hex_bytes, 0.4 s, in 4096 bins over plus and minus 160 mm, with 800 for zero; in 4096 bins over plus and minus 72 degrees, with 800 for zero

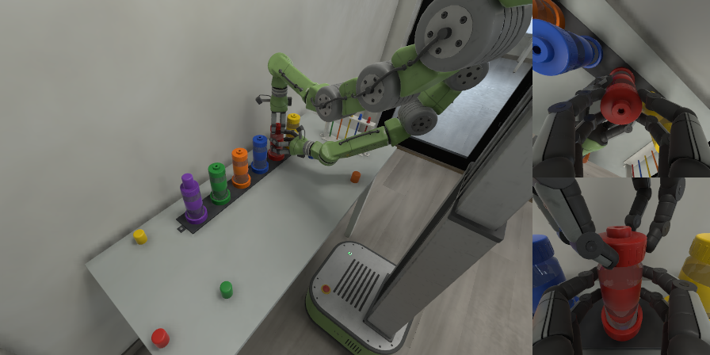R 64 658 938, -76 20 62, 63 -2 77, 49, tips 18 -33 146, 18 32 146, -18 32 146, -18 -34 146. L 61 597 939, 1 100 0, 1 0 100, 42, tips 19 29 145, 18 -29 146, -18 -26 146, -18 26 146. Base. Camera 1507, 2 69 73, 100 -2 0

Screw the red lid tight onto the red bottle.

800800800800800800BA080080080080080080080080080080080080080380680B8097FFD40C90800800800800800800800800800800800800800800800
